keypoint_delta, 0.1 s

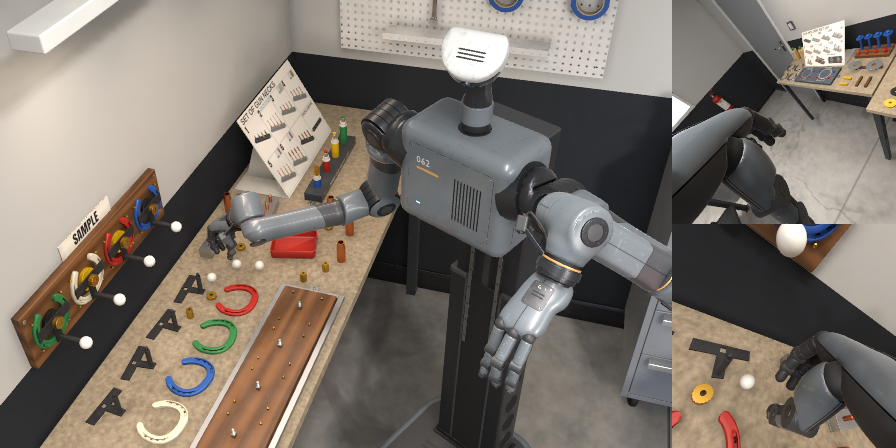R -347 1348 1575, 0 100 1, -74 0 68, 28, tips 17 24 123, 26 69 124, 6 69 125, -13 40 66. L 242 887 785, 0 100 0, 69 0 72, 96, tips 17 13 122, 29 -106 123, 6 -107 125, -18 -107 121. Base. Camera 2318, -2 63 78, 100 3 0

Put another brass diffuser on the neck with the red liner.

R477511456499500493500500506t500500500i500500500m500499500r500500500 L500500500 B500500500
